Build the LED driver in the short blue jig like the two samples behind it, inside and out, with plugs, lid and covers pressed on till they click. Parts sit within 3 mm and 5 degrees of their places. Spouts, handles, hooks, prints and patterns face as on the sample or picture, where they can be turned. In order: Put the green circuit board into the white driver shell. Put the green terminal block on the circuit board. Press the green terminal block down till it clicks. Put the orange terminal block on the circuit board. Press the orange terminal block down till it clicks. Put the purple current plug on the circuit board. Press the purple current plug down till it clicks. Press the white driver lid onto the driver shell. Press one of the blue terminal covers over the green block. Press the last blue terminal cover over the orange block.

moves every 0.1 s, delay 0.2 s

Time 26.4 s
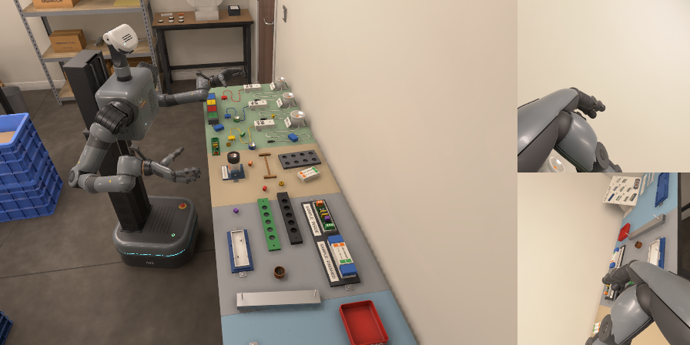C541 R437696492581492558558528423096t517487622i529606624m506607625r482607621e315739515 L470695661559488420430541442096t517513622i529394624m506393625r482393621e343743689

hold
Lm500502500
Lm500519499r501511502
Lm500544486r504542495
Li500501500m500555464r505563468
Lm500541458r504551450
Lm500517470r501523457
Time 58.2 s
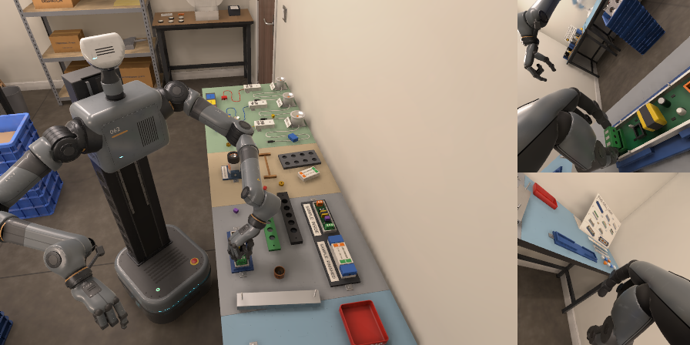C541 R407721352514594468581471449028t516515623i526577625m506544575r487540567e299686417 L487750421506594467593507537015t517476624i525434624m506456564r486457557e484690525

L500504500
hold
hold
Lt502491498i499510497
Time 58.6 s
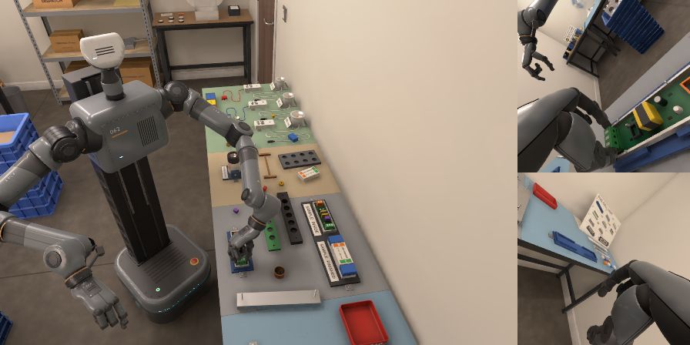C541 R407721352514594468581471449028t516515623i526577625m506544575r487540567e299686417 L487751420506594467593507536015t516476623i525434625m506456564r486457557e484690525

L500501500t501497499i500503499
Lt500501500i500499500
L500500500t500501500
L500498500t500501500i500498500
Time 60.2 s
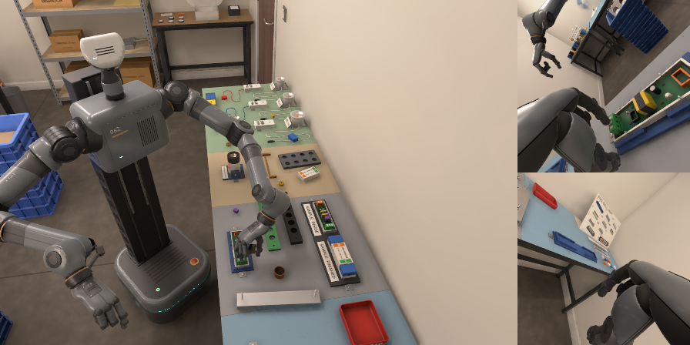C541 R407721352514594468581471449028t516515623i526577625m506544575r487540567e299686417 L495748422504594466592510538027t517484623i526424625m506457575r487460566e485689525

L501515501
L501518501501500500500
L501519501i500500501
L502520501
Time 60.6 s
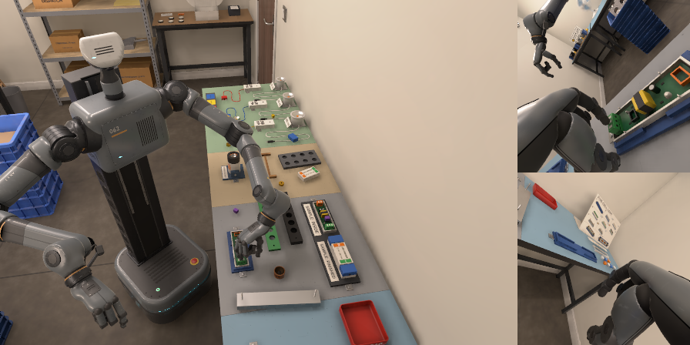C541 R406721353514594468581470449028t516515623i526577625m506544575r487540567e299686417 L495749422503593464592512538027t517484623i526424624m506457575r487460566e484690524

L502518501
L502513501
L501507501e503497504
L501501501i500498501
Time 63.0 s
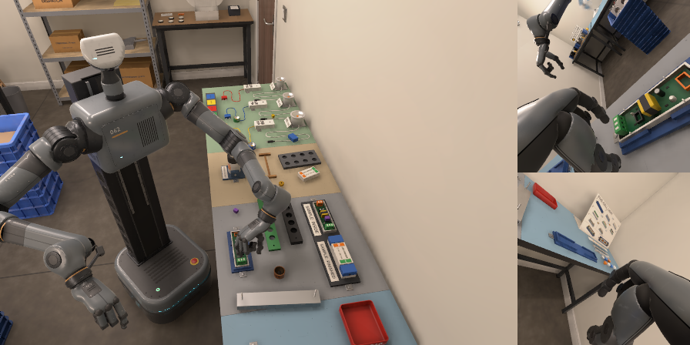C541 R407721352514594468581471449028t516515623i526577625m506544575r487540567e299686417 L495742422504594465591511540031t517486623i527421625m506457575r487460566e479699525

L500458532497489501500
L500467546497488501500
L500478556497488502500
L501488560498488504500
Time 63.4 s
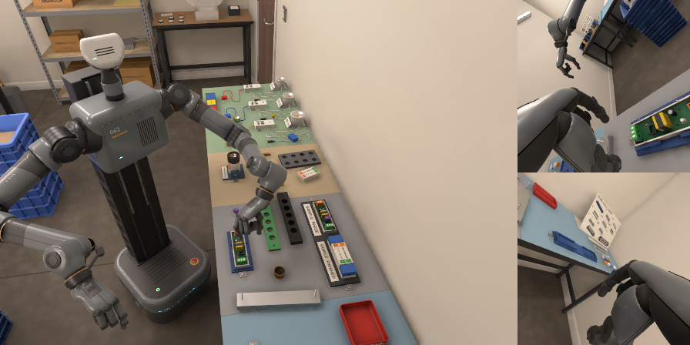C541 R407721352514594468581471449028t516515623i526577625m506544575r487540567e299686417 L495724435510592462584512553032t517487623i527420625m506457575r487460566e482701543

L501495561499488505500
L501499561500488505500
L501501562501489506500
L502501562501489506500
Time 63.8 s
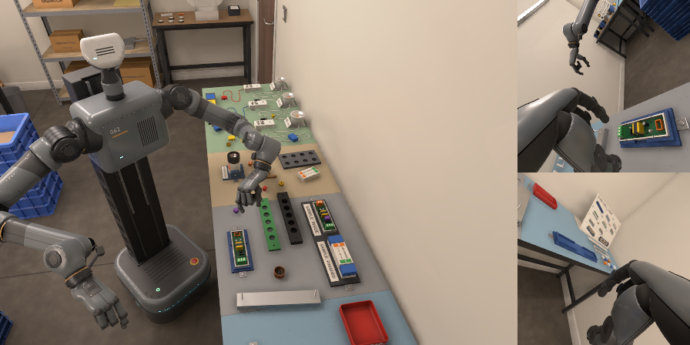C541 R407721352514594468581471449028t516515623i526577625m506544575r487540567e299686417 L496721462512592462571518568032t517487623i527420625m506457575r487460566e475704571

L502501561502489507500
L502501561503489508500
L503501561504488509500
L503501561505488509500
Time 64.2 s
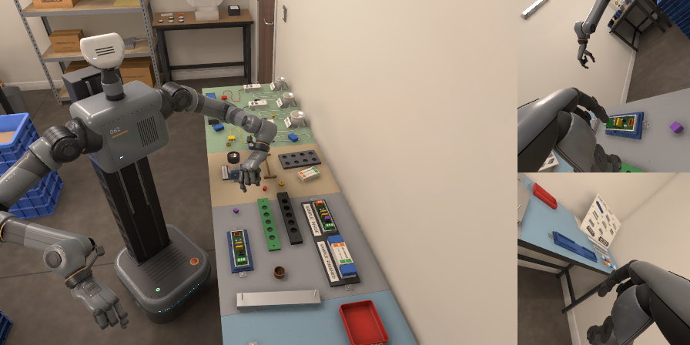C541 R407721352514594468581471449028t516515623i526577625m506544575r487540567e299686417 L497721489509594466557523579032t517487623i527420625m506457575r487460566e462702594

L503501561506489509500
L504501562507488510500
L504501561508488511500
L504502561509488511500
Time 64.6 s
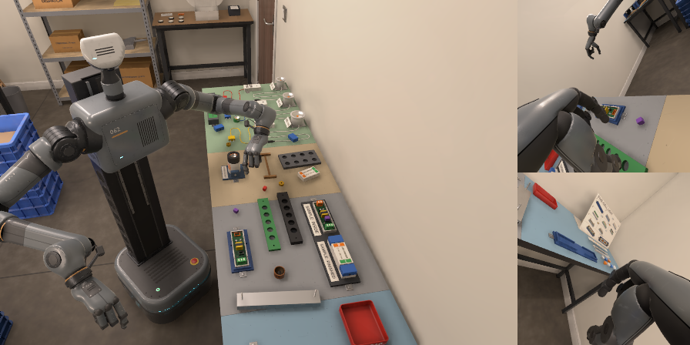C541 R407721352514594468581471449028t516515623i526577625m506544575r487540567e299686417 L498721516502597475538523590032t517487623i527420625m506457575r487460566e447700607

L504504562510488511500
L504509561511488512500
L505516558512488512500
L505528550513489512500
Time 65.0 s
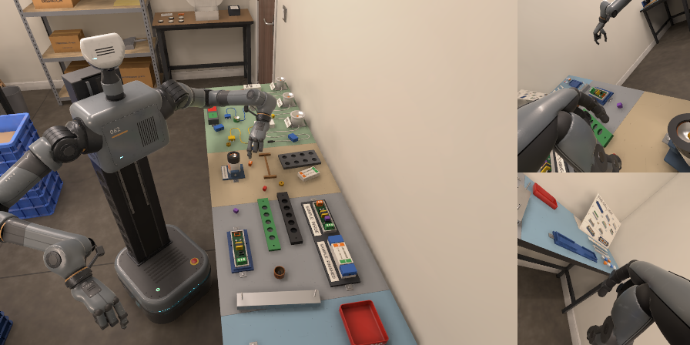C541 R407721352514594468581471449028t516515623i526577625m506544575r487540567e299686417 L498722543489599488518514597032t517487623i527420625m506457575r487460566e436696613

L504538540513489512500
L503541524511491510500
L503538509509494507500
L501528502506497503500
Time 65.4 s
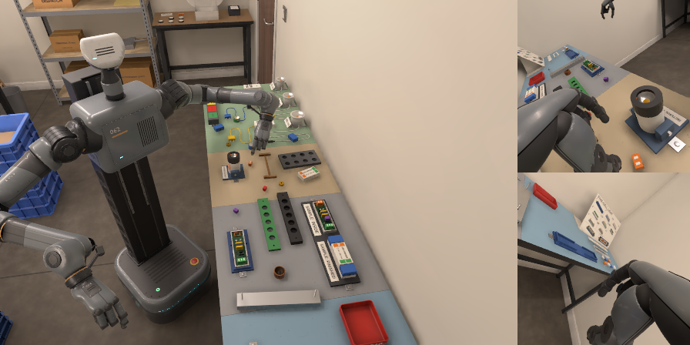C541 R407721352514594468581471449028t516515623i526577625m506544575r487540567e299686417 L499737560473596502501498600032t517487623i527420625m506457575r487460566e434693615

L500517500e501499500
L500508500
L500502500500500500500
L500500500
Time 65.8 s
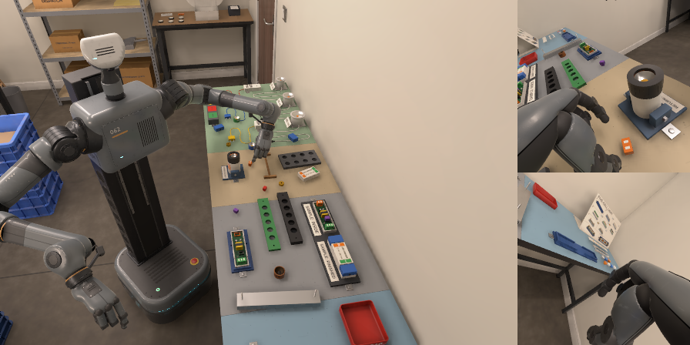C541 R407721352514594468581471449028t516515623i526577625m506544575r487540567e299686417 L499746561470595507499493600032t517487623i527420625m506457575r487460566e435693615

hold
Lt500496500i500502500
L497504501t500494500i500505500
L494510502
L491517503t500496500i500505500
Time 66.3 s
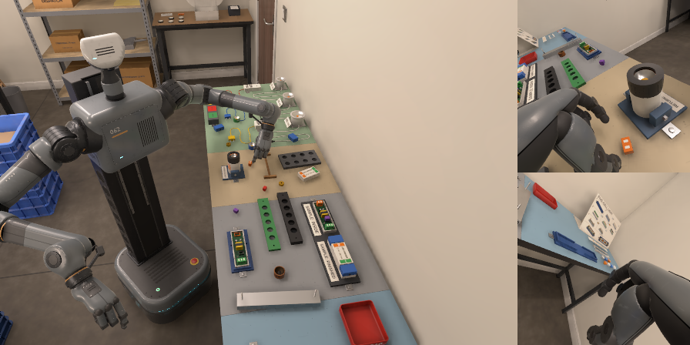C541 R407721352514594468581471449028t516515623i526577625m506544575r487540567e299686417 L499746561470595507499493600028t517484623i526422625m506457575r487460566e435693615

L489522503t500497500i500504500
L491520502t500497500i500504500
L495513501t500497500i500504500
L498506501t500497500i500504500
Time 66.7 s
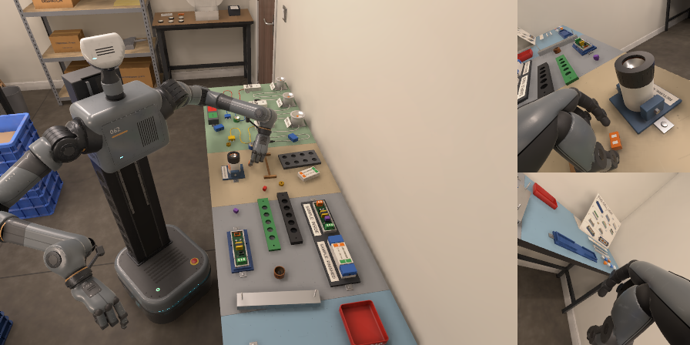C541 R407721352514594468581471449028t516515623i526577625m506544575r487540567e299686417 L495755562470595507499493600021t517480623i526428625m506457575r487460566e431695615

Lt500496500i500504500
Li500504500
Lt500496500i500504500
Lt500496500i500504500
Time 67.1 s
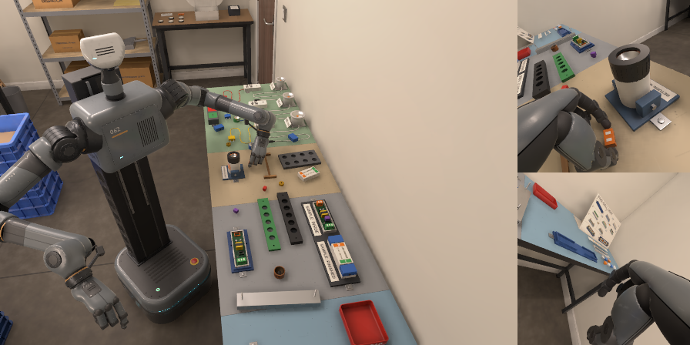C541 R407721352514594468581471449028t516515623i526577625m506544575r487540567e299686417 L494756562470595507499493600015t517476623i525432625m506457575r487460566e431696615

Lt500496500i500504500
Lt500496500i500504500
Lt500498499i500502499
Lt501493498i500507497m500500498r500500498
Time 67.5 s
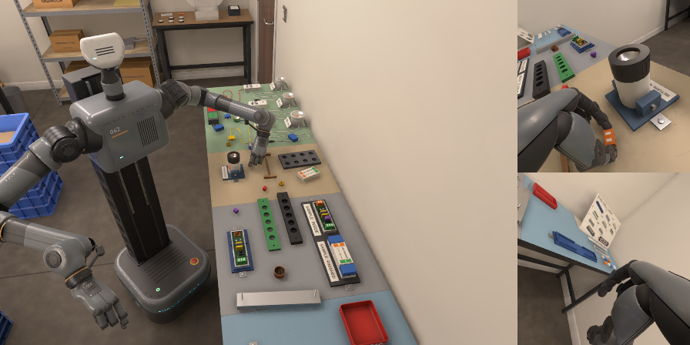C541 R407721352514594468581471449028t516515623i526577625m506544575r487540567e299686417 L494756562470595507499493600010t517473624i525436625m506457575r487460566e431696615

Lt501489497i499511496m500500497r500500497
Lt501488497m500500497
Li499511497m500500497r500500497
Lm500500497r500500497
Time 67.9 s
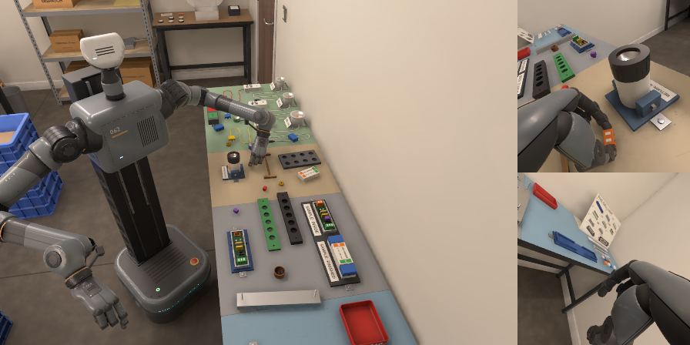C541 R407721352514594468581471449028t516515623i526577625m506544575r487540567e299686417 L494756562470595507499493600008t516472623i525438624m506456572r487460564e431696615

Lt503489497m500500497r500500497e505488505
Lm500500497r500500497e509477509
L500500500e511474509
L500500500499500500500m500500497r500499497e509479506
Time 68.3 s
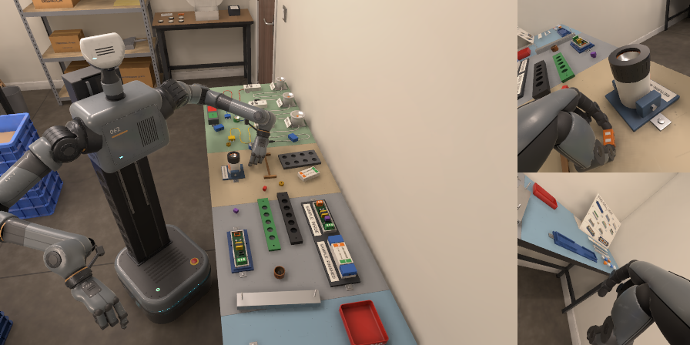C541 R407721352514594468581471449028t516515623i526577625m506544575r487540567e299686417 L494756562470595507499492600008t516471623i525437625m506456568r487460560e433691617

Le505489503
hold
Lm500499498r500499499
hold
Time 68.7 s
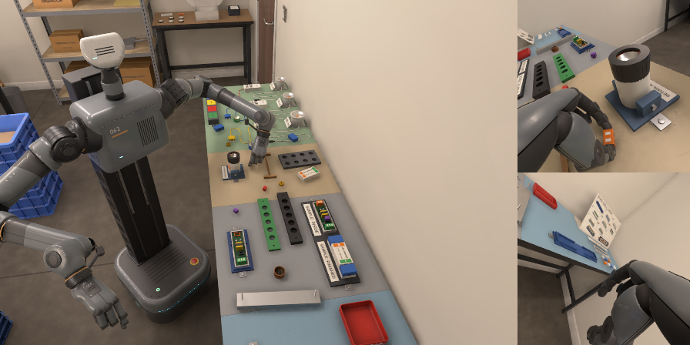C541 R407721352514594468581471449028t516515623i526577625m506544575r487540567e299686417 L494756562470595506499493600008t516471623i525437625m506456565r487459557e435685619

hold
L500495500
L500488500
L500477500501496499500
L500466498501492498500
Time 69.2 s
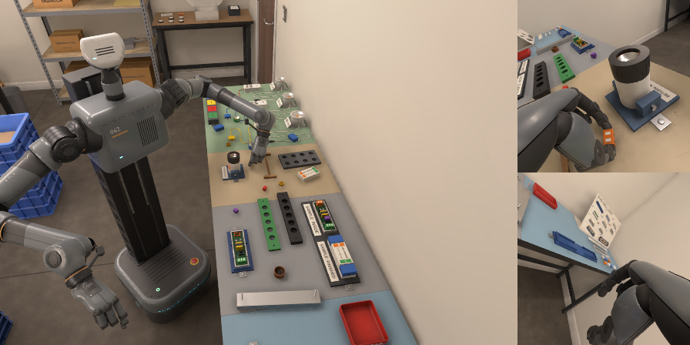C541 R407721352514594468581471449028t516515623i526577625m506544575r487540567e299686417 L494754562470595506499493600008t516471623i525437625m506455564r487458557e434684619

L500455493501486497500e481494506
L502448485502481497500e478513500
L506452472502478496500e487521495
L510460459501477496500t504489498i499512496r500499500
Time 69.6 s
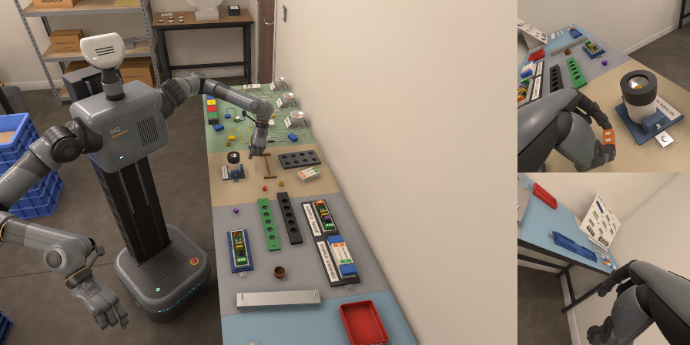C541 R407721352514594468581471449028t516515623i526577625m506544575r487540567e299686417 L495738560473596503483492598008t516471623i525437625m506455564r487458557e427684621

L513472449500476496500
L514484442500476497500
L514492439500476497500
L513497439499476497500
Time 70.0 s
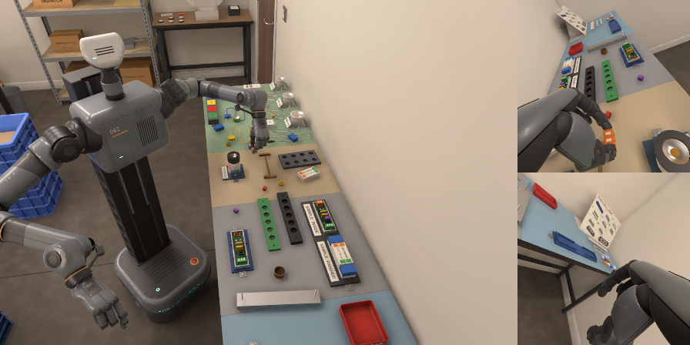C541 R407721352514594468581471449028t516515623i526577625m506544575r487540567e299686417 L500723541479598497449492586009t517472623i525437625m506455564r486457557e433686619

L511500438498476497500
L508501438498476497500e551497475
L503501441498477498500e551498469
L499500445498478498500e549500463
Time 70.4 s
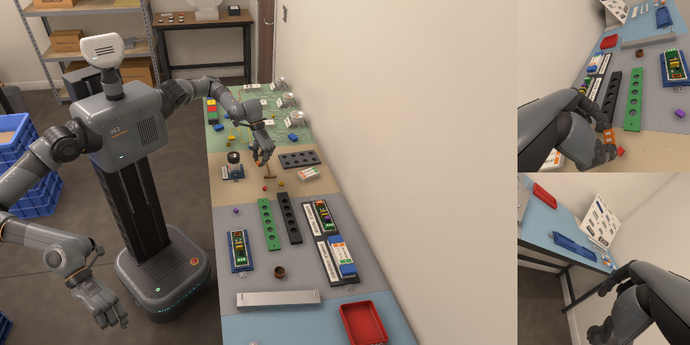C541 R407721352514594468581471449028t516515623i526577625m506544575r487540567e299686417 L505721517484598491425493565009t517472623i525437625m506455564r486457557e448683614

L494500447498478499500e543515455
L488500447497478499500e536531445
L480501447497478500500e529537436
L471502447496477500500
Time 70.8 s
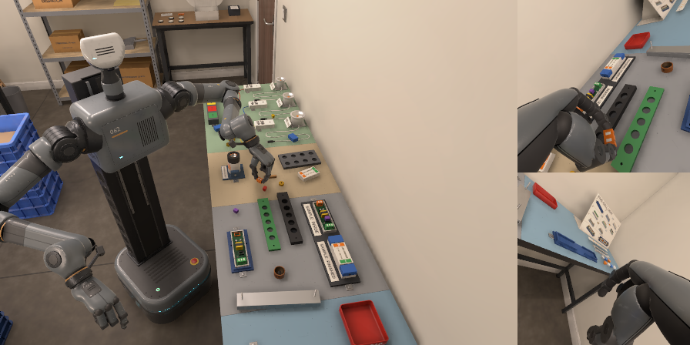C541 R407721352514594468581471449028t516515623i526577625m506544575r487540567e299685417 L504721489491598484406496533009t517472623i525437625m506455564r486457557e473689591

L466506449496476501500
L465514452496476501500
L469527459496477501500
L476542470495478502500e482526458
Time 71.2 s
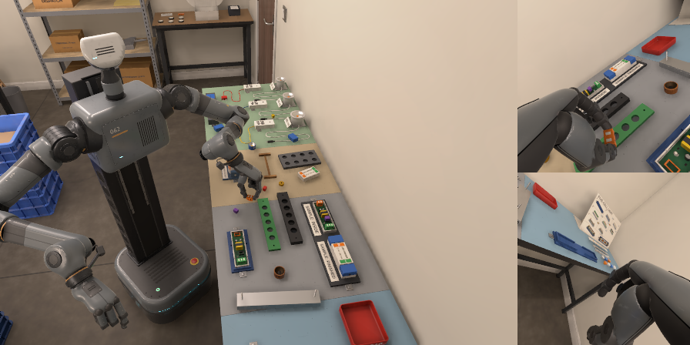C541 R407721352514594468581471449028t516515623i526577625m506544575r487540567e299686417 L491723466497597477400497498009t517472623i525437625m506455564r486457557e478705559

L485547482495481502500e481521477
L493544493496485502500e484516491
L498535499498491502500
L500523501499496501500
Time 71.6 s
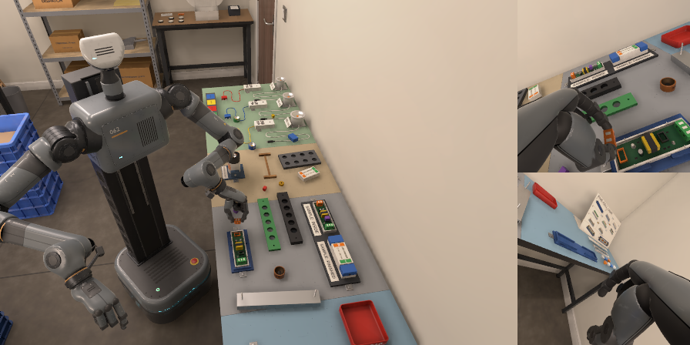C541 R407721352514594468581471449028t516515623i526577625m506544575r487540567e299686417 L482741454504596471405494468009t517472623i525437625m506455564r486457557e470714546

L500512501
hold
L500501500
hold
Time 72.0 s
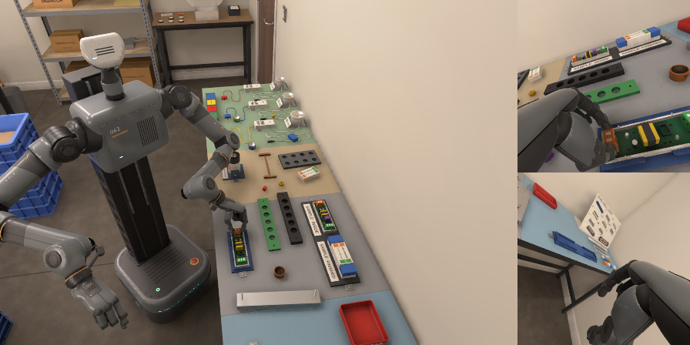C541 R407721352514594468581471449028t516515623i526577625m506544575r487540567e299686417 L482750454504595470408492462009t517472623i525437625m506455564r486457557e468716547

hold
L500500500500499500500
L500502500501498501500
L500503500501498501500
L500503500t501488497i499511496
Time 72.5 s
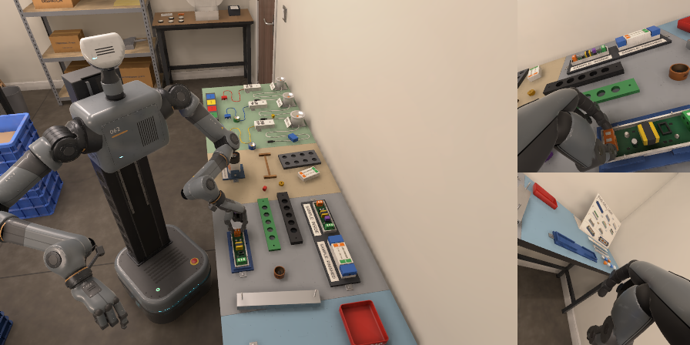C541 R407721352514594468581471449028t516515623i526577625m506544575r487540567e299686417 L482750454505595470408492461009t517472623i525437625m506455564r486457557e468716546

L500503500
L500504501
hold
L500501500
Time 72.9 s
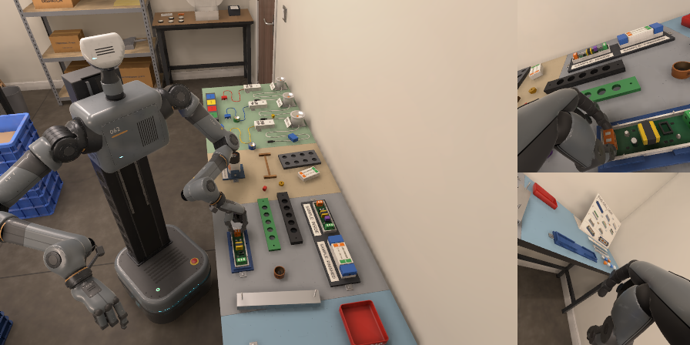C541 R407721352514594468581471449028t516515623i526577625m506544575r487540567e299686417 L482751454504596471409492460008t516471623i525438624m506455564r486457557e468717546

hold
hold
L500501500t502491498i499508498
Lt501497499i500503499
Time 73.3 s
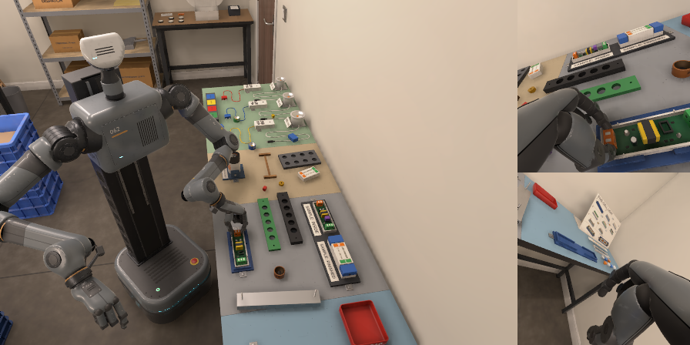C541 R407721352514594468581471449028t516515623i526577625m506544575r487540567e299686417 L482752454504596471409492460008t516471623i525438624m506455564r486457557e468717546

Lt500501500i500499500
L500500500t500501500i500499500
L500499500t500502500i500499500
L500497500t500502500i500498500
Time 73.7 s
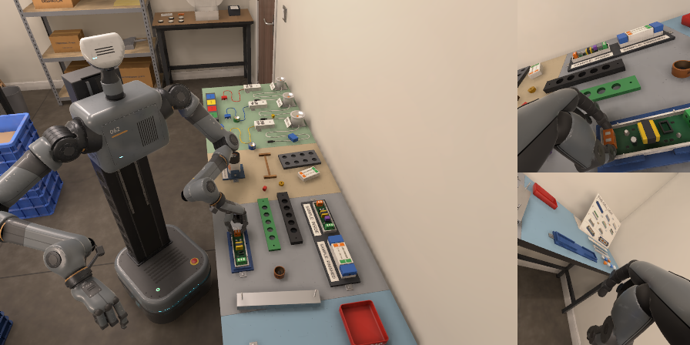C541 R407721352514594468581471449028t516515623i526577625m506544575r487540567e299686417 L482752454504596471409492460010t516473623i525436625m506455564r486457557e468717546

L500493500t500506500i500494500m500500502r500501501
L500490500t501505500m500501505r500501505
L497490499500499500500i501495500m500500506r500503507
L493492498m500500506r500502507
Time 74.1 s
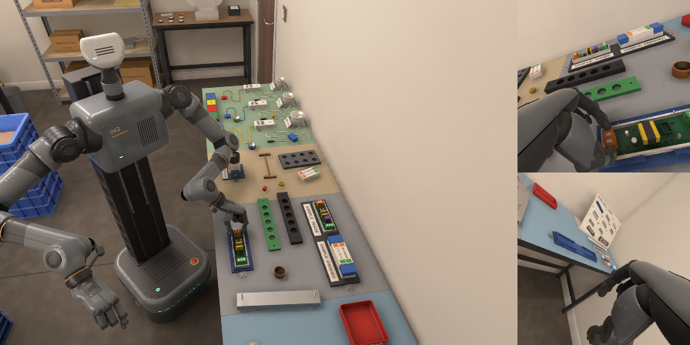C541 R407721352514594468581471449028t516515623i526577625m506544575r487540567e299686417 L482750454504596471409492460017t516477623i525432625m506455565r487458557e468717546

L488495497501498501500m500500506r500501505
L485499497
L488502497501499501500
L494504499m500500501r500500501e500500496
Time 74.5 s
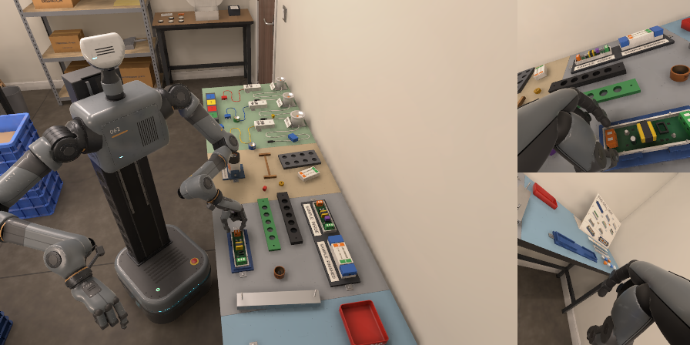C541 R407721352514594468581471449028t516515623i526577625m506544575r487540567e299686417 L478747453504596472410491458020t517479623i526428625m506456573r487460565e466718542

L498506500
L500508500
L500511500
L499514500i500498501
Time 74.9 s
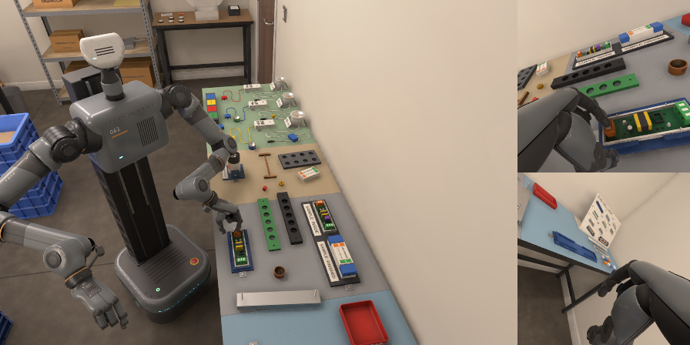C541 R407721352514594468581471449028t516515623i526577625m506544575r487540567e299686417 L476748452504596472410492457020t517479623i526429624m506456575r487460567e466718542

L499516500
L499518500
L499519500i500497502
L499518500i500496502
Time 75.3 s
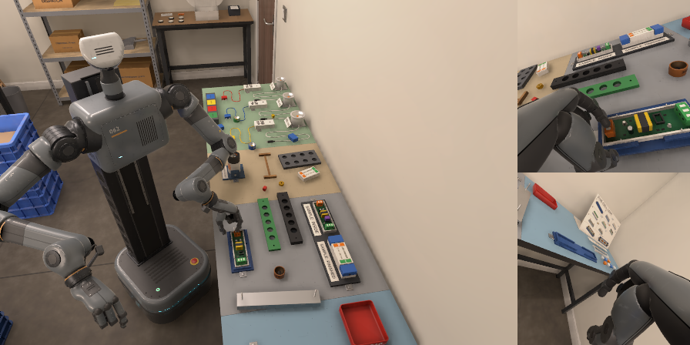C541 R406721352514594468581470449028t516515623i526577625m506544575r487540567e299686417 L476749452507596471410493457019t517479623i526430624m506456575r487460567e466718542

L499513500502500504500
L499507499i500494503
L499501500
L499497500i500494502
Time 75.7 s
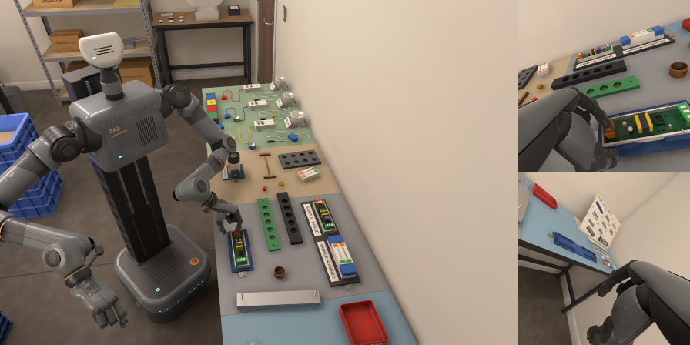C541 R407721352514594468581470449028t516515623i526577625m506544575r487540567e299686417 L476749452507596472410494457019t517479623i526430624m506456575r487460567e466718541

hold
L501498500
Li500502499
Li500503498
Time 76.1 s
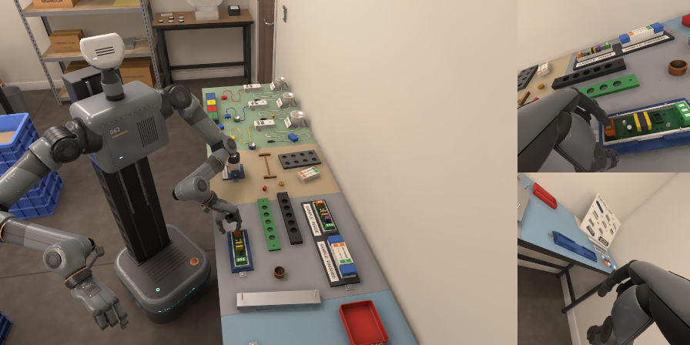C541 R407721352514594468581471449028t516515623i526577625m506544575r487540567e299686417 L475748452504596473410492457022t517479623i526425627m506456575r487460567e465718541

hold
R502501501501501499500
R507504505504502498500
R515507511508504496500
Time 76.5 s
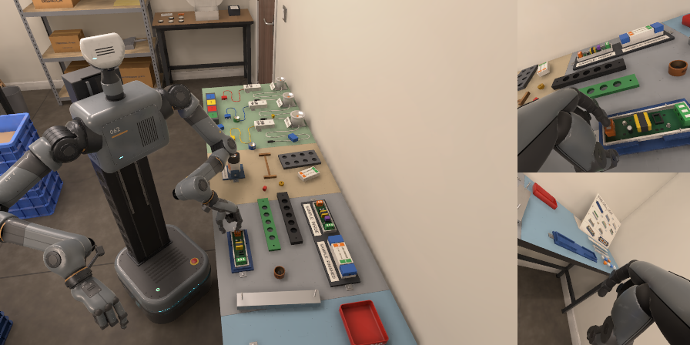C541 R407721352514594468581471449028t516515623i526577625m506544575r487540567e299686417 L475747452504596473410492457021t517479623i526428625m506456575r487460567e465718541

R525510517512505494500e517515495
R535512524515506492500e523517493
R545512532518508492500e530522493
R555509542521508492500e539524492 L500501501
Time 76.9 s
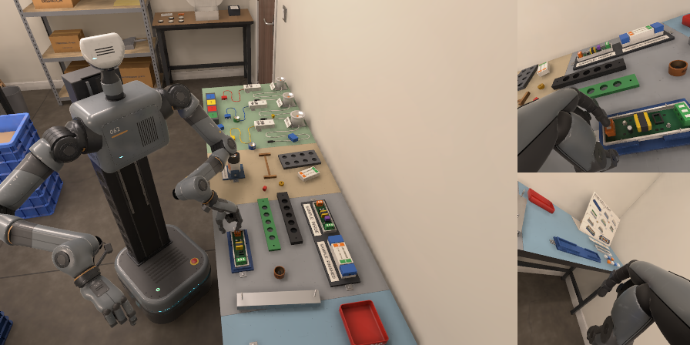C541 R415725358520596481575473440028t516515623i526577625m506544575r487540567e306692415 L475747452504596473410492457021t517479623i526428625m506456575r487460567e465718541

R564505553522507492500e547523491
R571500565522506493500e554520492
R573493576522504495500e561515493
R571486585520503497500e566509495
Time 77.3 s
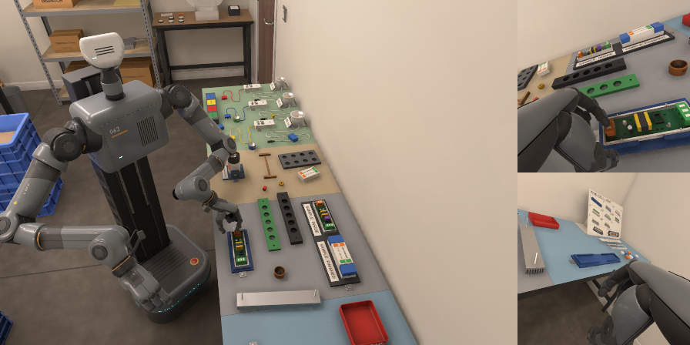C541 R441728380530595509565487425028t516515623i526577625m506544575r487540567e326702411 L475748452504596473410492457021t517479623i526428625m506456575r487460567e465718541

R566481593517503499500e569502498
R556477597514502500500e569495502
R545476598510501502500e568489506
R533478594505501503500e564484510
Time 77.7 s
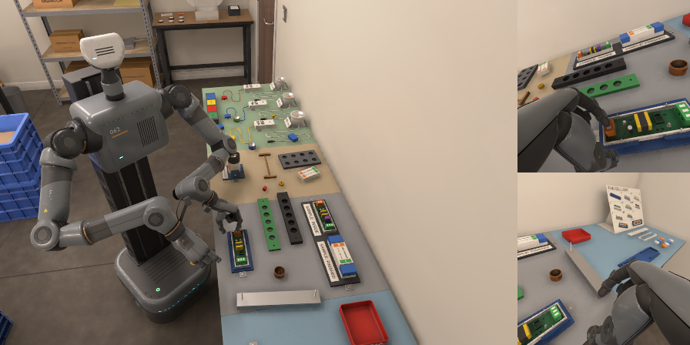C541 R468722413534588532561505421028t516515623i526577625m506544575r487540567e349704410 L475748452504596473410492457021t517479623i526428625m506456575r487460567e465718541

R523480588502501502500e558480514
R511487580499501502500e550480516
R497500566495500503500e537484515
R484515546492498505500e521493511
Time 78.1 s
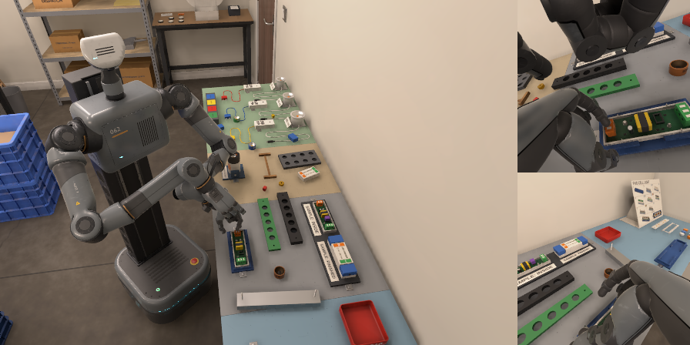C541 R484712460532586539559514421028t516515623i526577625m506544575r487540567e383696416 L476747452504596473410492457021t517479623i526428625m506456575r487460567e465718541

R478523528492497506500e508500507
R480521515494498505500e502503503
R486513507497498503500
R494506503499499502500
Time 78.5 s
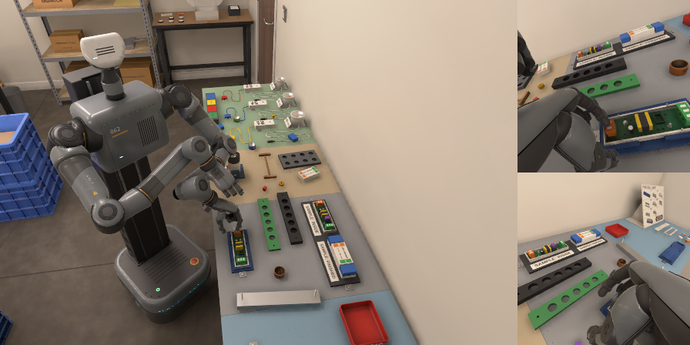C541 R477719478524592530560510421028t516515623i526577625m506544575r487540567e388694420 L475747452504596473410492457021t517479623i526428625m506456575r487460567e465718541

hold
hold
hold
R500494500 Lt500505500i500495500
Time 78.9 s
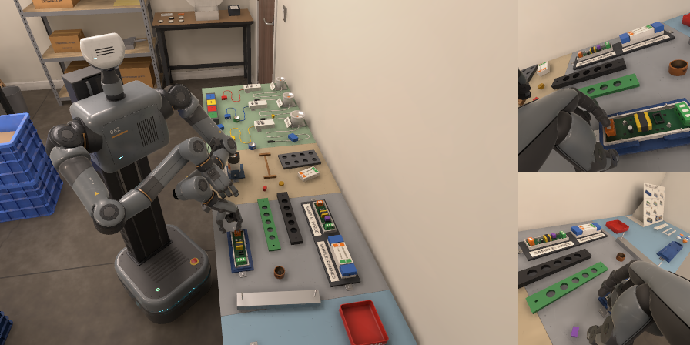C541 R474721479522593528561510421028t516515623i526577625m506544575r487540567e388695420 L475748452504596473410492457021t517479623i526428625m506456575r487460567e465718541

R500486500 Lt500511500i501490500
R500473501 Lt500516500i501485500
R500462501 Lt500517500i501484500
R502451498e513480500
